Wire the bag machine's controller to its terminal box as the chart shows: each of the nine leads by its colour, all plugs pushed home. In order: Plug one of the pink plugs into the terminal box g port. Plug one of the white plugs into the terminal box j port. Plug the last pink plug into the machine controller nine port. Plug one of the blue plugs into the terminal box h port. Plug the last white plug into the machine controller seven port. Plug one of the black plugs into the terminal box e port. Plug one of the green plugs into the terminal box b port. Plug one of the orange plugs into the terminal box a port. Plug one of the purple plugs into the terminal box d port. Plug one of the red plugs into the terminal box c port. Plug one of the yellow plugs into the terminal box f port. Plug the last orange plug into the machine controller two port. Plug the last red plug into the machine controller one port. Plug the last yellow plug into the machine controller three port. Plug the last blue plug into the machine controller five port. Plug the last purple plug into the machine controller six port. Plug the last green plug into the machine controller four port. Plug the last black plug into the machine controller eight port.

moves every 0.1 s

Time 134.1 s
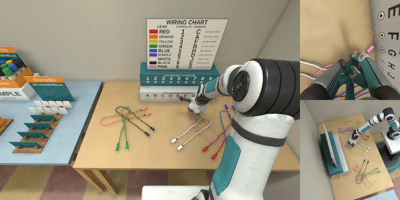C545 R569669392501595532596490527009t500523610i511495647m507510647r502498627l521510584e553542296 E500545

R526497521496500501500
R516501521498500500500
R505504517
R500503509
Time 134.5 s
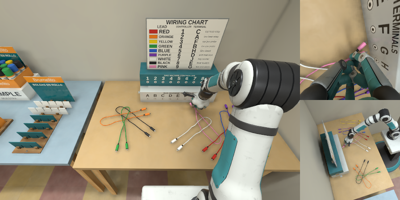C545 R574670400501596529596491528009t500523609i511495647m507510647r502498627l521510584e556546303 E500545

R500500502500500500500
hold
hold
hold
R500499506499500500500
